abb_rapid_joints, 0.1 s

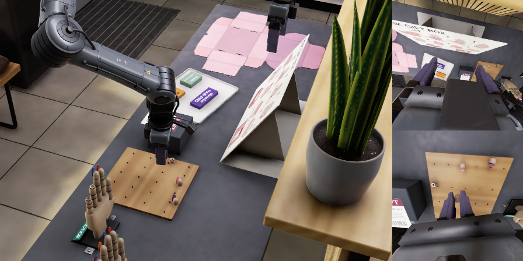R joints 41 60 -83 97 -55 -26 -78, 344 -348 88, 0 0 -100, 25 -97 0, 15. L joints 44 -20 -25 66 10 -114 22, 575 -54 377, 0 0 -100, 0 -100 0, 94. Torso joints 629. Base. Camera 821 -1441 1163, -25 73 -63, 94 35 3
T_ROB_R: MoveAbsJ [41.1,60.0,-82.8,96.8,-54.6,-26.0,-78.1], vmax, fine, tool0;
T_ROB_R: g_MoveTo 15.4;
T_ROB_L: MoveAbsJ [44.3,-19.9,-24.7,66.3,10.0,-114.2,22.0], vmax, fine, tool0;
T_ROB_L: g_MoveTo 94.0;
Set_torso [629.5];
Set_base [0.0,0.0,0.0];

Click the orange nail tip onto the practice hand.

T_ROB_R: MoveAbsJ [40.9,64.7,-80.4,100.6,-56.5,-24.8,-69.3], vmax, fine, tool0;
T_ROB_R: g_MoveTo 0.0;
